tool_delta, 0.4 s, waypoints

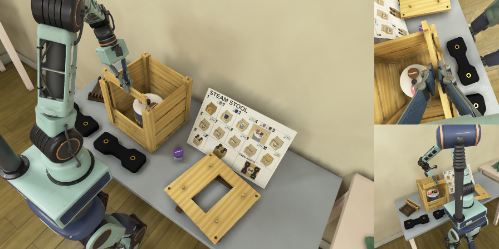R -190 768 803, 31 92 -26, -64 0 -77, 8. Base. Camera 1116, 5 78 63, 100 -6 0

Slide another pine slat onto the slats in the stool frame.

R446500622499501500492 B500500500
